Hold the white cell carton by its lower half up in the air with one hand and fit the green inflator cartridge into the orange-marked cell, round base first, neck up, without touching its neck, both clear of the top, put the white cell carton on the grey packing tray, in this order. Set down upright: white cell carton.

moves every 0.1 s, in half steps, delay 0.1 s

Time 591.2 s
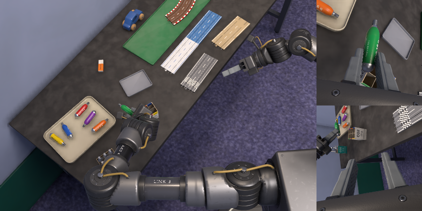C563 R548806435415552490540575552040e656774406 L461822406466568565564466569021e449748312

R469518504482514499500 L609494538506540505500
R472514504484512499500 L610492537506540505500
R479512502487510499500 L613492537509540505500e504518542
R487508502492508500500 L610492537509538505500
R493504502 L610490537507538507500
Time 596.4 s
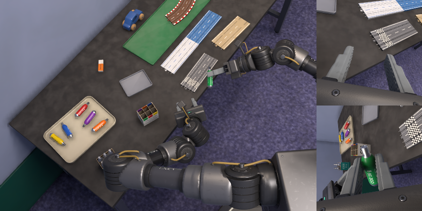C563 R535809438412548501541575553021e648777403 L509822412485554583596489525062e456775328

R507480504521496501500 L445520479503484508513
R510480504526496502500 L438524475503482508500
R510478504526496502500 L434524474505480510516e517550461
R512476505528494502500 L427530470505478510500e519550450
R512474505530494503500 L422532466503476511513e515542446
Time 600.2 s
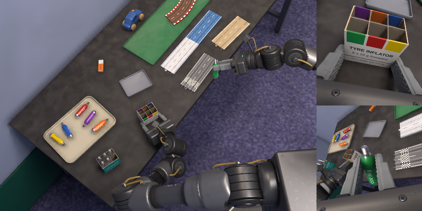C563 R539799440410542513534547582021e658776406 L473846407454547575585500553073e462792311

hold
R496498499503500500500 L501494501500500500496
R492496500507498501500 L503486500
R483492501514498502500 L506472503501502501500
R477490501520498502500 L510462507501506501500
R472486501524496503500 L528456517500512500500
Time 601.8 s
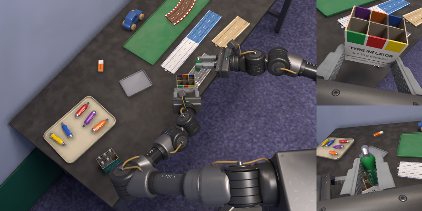C563 R521791441406527523524500597021e645772404 L515825433505544590600500495073e461786327

R487494499511500502500 L538490518500516500500
R496496499507500501500 L517496508
R499498499
hold
hold
R500502500
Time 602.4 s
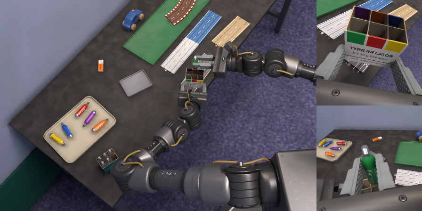C563 R519790441406525524524495597021e644772403 L520823435511544589599500488073e461786330

R501506499
R501514499497500500500
R503520500
R501524501
R501526501
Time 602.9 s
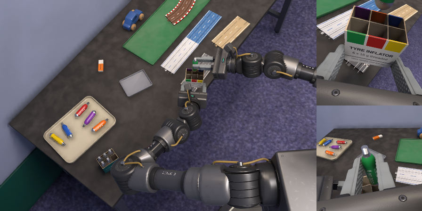C563 R519794441406525524524496597021e644774402 L520823435511544589599500488073e461786330

R503526500499500501500
R503524500
R501522501
R500522500
R500526500
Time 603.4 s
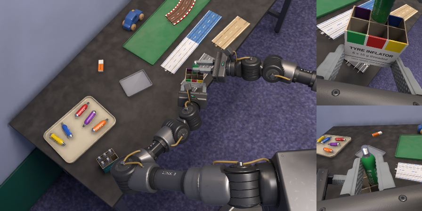C563 R520800441406525524524497597021e643778401 L520823435511544589599499488073e461786330

R500528500
R501526501
R503522500
R501516499
R500510500
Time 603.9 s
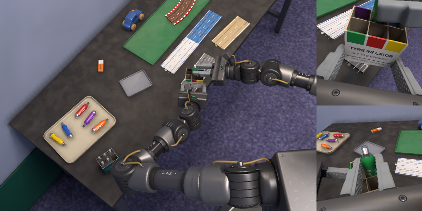C563 R520807441406525524524497597021e642781399 L520823435511544589599500488073e461786330

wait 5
R501498499
hold
hold
R501498499499500499511
hold
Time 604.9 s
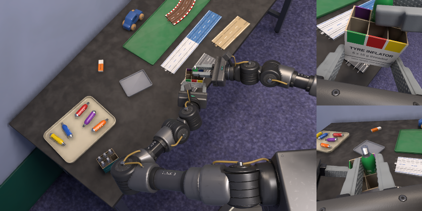C563 R520807441406525524524497597021e642781399 L520823435511544589599500488073e461786330

hold
hold
hold
R507496498
R514492497
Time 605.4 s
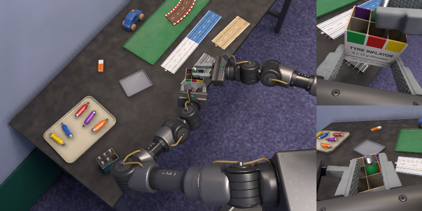C563 R520807441406526524524497597032e643781399 L520823435511544589599500488073e461786330

R528484493e536508509
R538480489500498500507 L500498500
R548478487500500494500 L490500502500498500500
R552476482497500489520 L475504507500494500500
R554476477494500480500 L450508513500486500500
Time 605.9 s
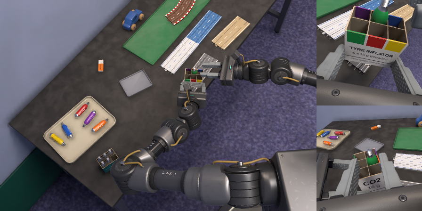C563 R530802438407529524524497597047e655780403 L518824436510544589599499489073e461786330

R558478472492500473518 L426512518500478500500e494488497
R558478472492500471500 L403516522500472500500
R554482474492500471505 L389518525497468500500
R542486479492500476500 L385520527497466500500
R528492488494500483500 L385520527497466500500
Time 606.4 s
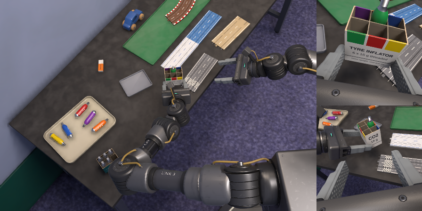C563 R543797432416550522524498597070e664767409 L494828442489545588599499513073e460783329

R514496494 L386522526499468501500
L389520525499468501500
L393522524497468500500
L402522521499470499500
L421524517500476500500
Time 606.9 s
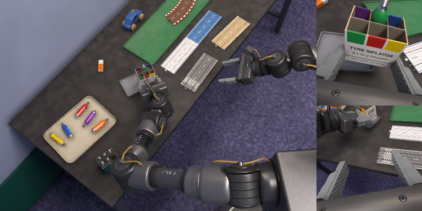C563 R545797431418554521524499597070e664765409 L466834448465547581592499540073e462786333

L447526511499484501500
L473522505499492501500
L490516502
L499508499
hold
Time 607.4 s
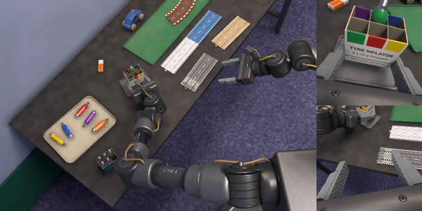C563 R545797431418554521524499597070e664765409 L458839450459547578588500547073e464788335

hold
hold
L501502501
L501506501
L501512499
